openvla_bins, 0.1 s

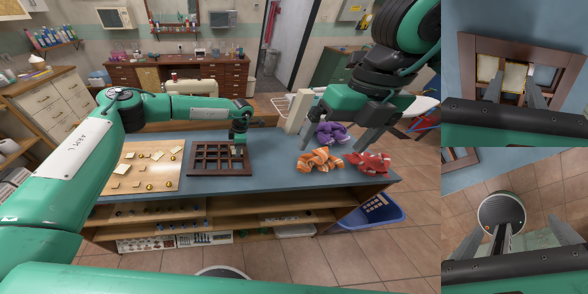R 238 -4 317, 0 73 69, 100 4 -5, 110. L 78 15 687, 0 73 69, 0 69 -73, 38. Base. Camera 530, 0 -72 -69

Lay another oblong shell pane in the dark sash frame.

128 128 128 128 128 128 255 128 130 129 128 128 128 79 128 128 128
